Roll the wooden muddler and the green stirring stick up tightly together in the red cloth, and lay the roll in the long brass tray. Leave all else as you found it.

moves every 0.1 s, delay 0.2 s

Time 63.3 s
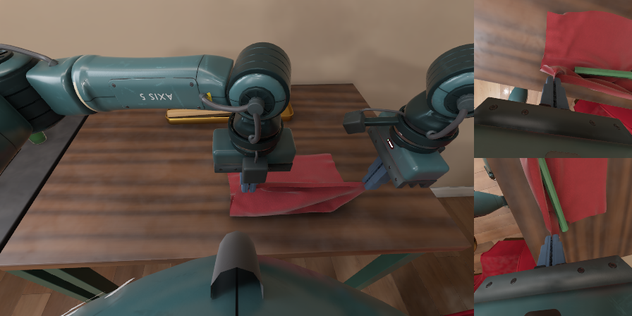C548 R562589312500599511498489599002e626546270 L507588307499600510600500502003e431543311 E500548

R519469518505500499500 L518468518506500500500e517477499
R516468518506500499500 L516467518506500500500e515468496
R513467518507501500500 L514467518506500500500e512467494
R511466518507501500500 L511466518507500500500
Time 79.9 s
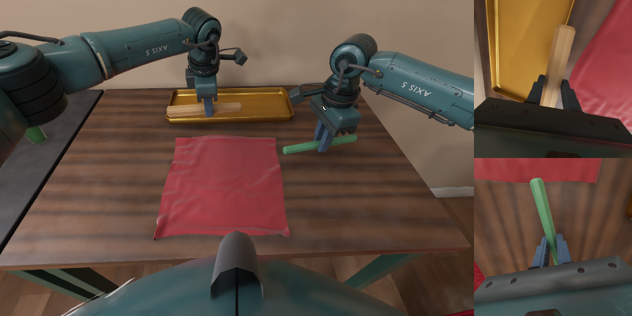C548 R550602348500600500477500597015e604553296 L484597374498598518509519402032e432540311 E500548

R505498499499508500500 L518502450493503500500
R506498499500508500500 L518502451493503500500
R506498499500507500500 L518504451492503499500
R505499500500507500500 L517508455493503499500
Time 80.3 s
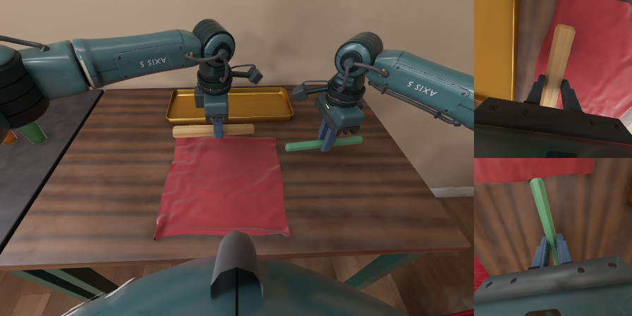C548 R552601347500600500487500599015e605553295 L491598353499600509504509401032e426540310 E500548

R504499500500506500500 L512516468495502500500
R503499500500505499500 L507522480497501500500
R502499500500503499500 L504523491
R501499500500502500500 L501519497500500500514
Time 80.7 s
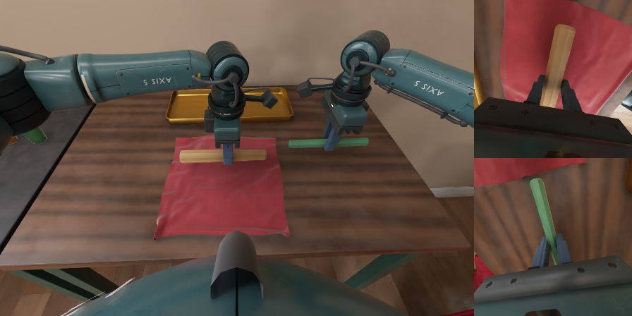C548 R554601347500600500497500600015e607553294 L497603337499600501501501400032e426543310 E500548

L500510500
L500502500
hold
hold
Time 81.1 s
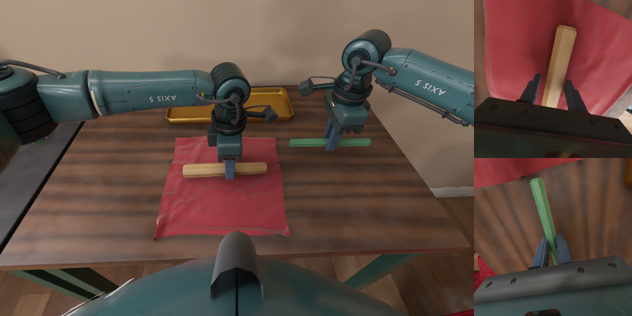C548 R555600347500600500499500600015e607553293 L497610335499600501501501400046e426547310 E500548

hold
R491500500 L500490500
R480500500 L498480501
R466500500e481498515 L486472503e487482498
R455501500 L472470507
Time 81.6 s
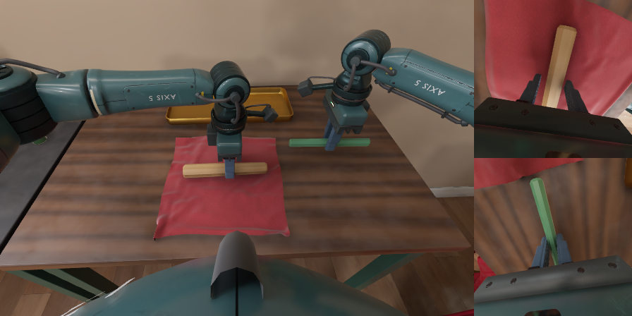C548 R554600347500600500499500600015e606553294 L497608335499600501501501400046e426546310 E500548

R448500500 L460476510
R448500499 L453487511499500500500
R448500500 L450492512
R447500500 L449492513
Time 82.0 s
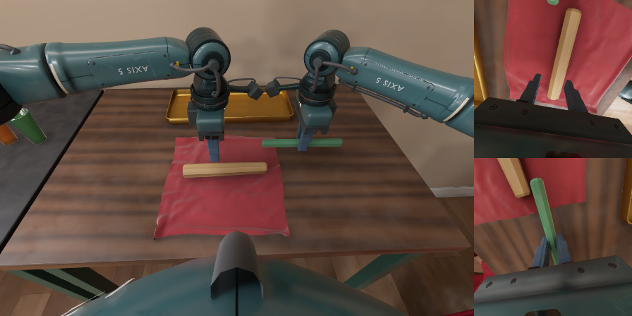C548 R533600347500600500499500600015e591553304 L484596339499600501501501400046e413539306 E500548

R447500500 L449492513
R448501500501500500500 L449492512
R450504500 L449491512500500500500
R453507500 L449491513
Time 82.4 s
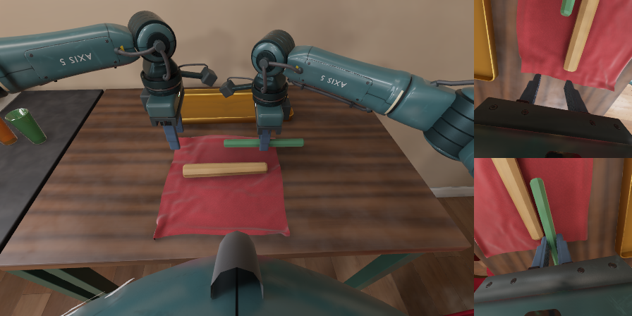C548 R513601347500600499499501600015e577553309 L465593344499600500501500400046e402538301 E500548

R465515500 L450492512
R480522500 L453493511500500500500
R492524500 L462494509
R498519500500500500515 L475496506
